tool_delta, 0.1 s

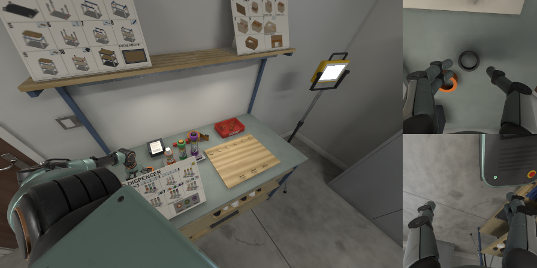R 241 1058 -224, 12 99 9, -79 4 61, 126, tips 0 -75 146, 12 74 147, -12 74 147. L -394 797 430, 0 100 0, -91 0 -42, 62, tips 0 40 146, 12 -39 147, -12 -39 147. Base. Head 35 43. Camera 1700, 0 69 73, 100 0 0

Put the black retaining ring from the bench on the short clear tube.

R500500500500500500500i500500500 L501499522500500500501t500500500i500500500m500500500 B500500500 E499500
